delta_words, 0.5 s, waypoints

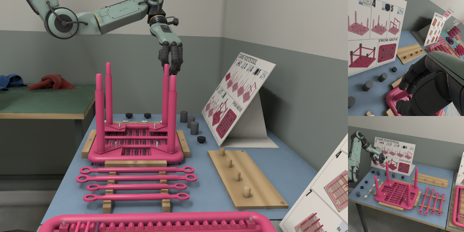R -12 164 1217, -4 100 -3, 50 0 -87, 22, tips 20 37 148, 31 76 150, 8 79 149, -13 48 79. Base. Camera 372, 1 27 96, 100 -3 0

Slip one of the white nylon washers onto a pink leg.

R left 26 down 145 away 18 tipaway 1 cw 14 tipright 2 open 5t500497501i500503500m500500501r500500502 B500500500
